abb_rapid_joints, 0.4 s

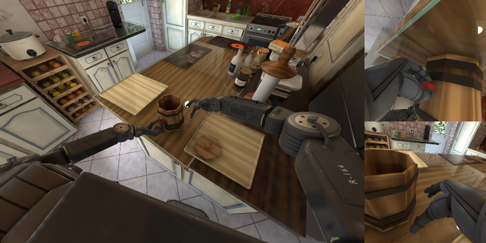R joints 80 7 -108 62 99 -21 30, 588 128 96, -22 45 -87, 88 48 3, 74, tips 12 -2 105, 20 87 105, 5 83 105, -8 34 56, -18 33 50. L joints -9 62 -22 105 137 -23 135, 475 259 77, 92 -38 10, 20 68 70, 16, tips 12 -25 105, 20 -52 105, 6 -54 105, -9 -36 47, -18 -35 43. Torso joints 868. Base. Head 18 52. Camera 125 25 611, 58 19 -79, 31 -95 0
T_ROB_R: MoveAbsJ [80.1,7.1,-107.7,62.4,99.3,-21.3,30.5], vmax, fine, tool0;
T_ROB_R: g_MoveTo 74.0;
T_ROB_R: Set_thumb [12.2,-1.8,104.7];
T_ROB_R: Set_index [19.8,86.5,105.2];
T_ROB_R: Set_middle [5.2,83.1,105.4];
T_ROB_R: Set_ring [-8.2,33.8,55.5];
T_ROB_R: Set_little [-17.7,32.8,50.0];
T_ROB_L: MoveAbsJ [-8.8,61.6,-22.0,104.9,137.0,-23.0,135.4], vmax, fine, tool0;
T_ROB_L: g_MoveTo 16.3;
T_ROB_L: Set_thumb [12.4,-24.5,104.7];
T_ROB_L: Set_index [20.1,-52.3,105.1];
T_ROB_L: Set_middle [6.1,-54.5,105.5];
T_ROB_L: Set_ring [-8.6,-36.0,46.9];
T_ROB_L: Set_little [-18.4,-35.3,43.0];
Set_torso [868.3];
Set_base [0.0,0.0,0.0];
Set_head [17.9,52.1];

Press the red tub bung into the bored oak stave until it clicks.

T_ROB_R: MoveAbsJ [88.3,23.5,-115.5,93.1,57.9,-22.0,69.1], vmax, fine, tool0;
T_ROB_R: g_MoveTo 59.5;
T_ROB_R: Set_thumb [12.6,6.7,104.2];
T_ROB_R: Set_index [19.6,87.0,105.3];
T_ROB_R: Set_middle [5.2,70.4,105.4];
T_ROB_R: Set_ring [-8.2,33.4,54.8];
T_ROB_R: Set_little [-17.5,32.8,50.1];
T_ROB_L: MoveAbsJ [-12.9,62.3,-18.9,106.5,138.4,-22.9,133.7], vmax, fine, tool0;
T_ROB_L: g_MoveTo 24.6;
T_ROB_L: Set_thumb [12.4,-19.5,104.6];
T_ROB_L: Set_index [19.6,-57.4,105.0];
T_ROB_L: Set_middle [6.0,-58.9,105.5];
T_ROB_L: Set_ring [-8.8,-35.3,47.2];
T_ROB_L: Set_little [-18.1,-35.4,43.1];
Set_base [0.1,-0.2,0.0];
Set_head [17.8,52.0];
